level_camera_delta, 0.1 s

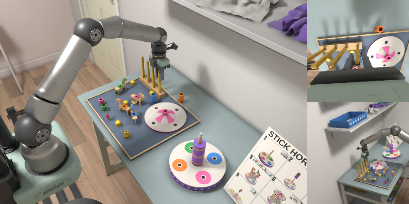R 5 789 1077, 0 100 0, 56 0 -83, 26. Camera 1708, -2 67 75, 100 3 0

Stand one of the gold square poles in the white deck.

R500500500500500500474
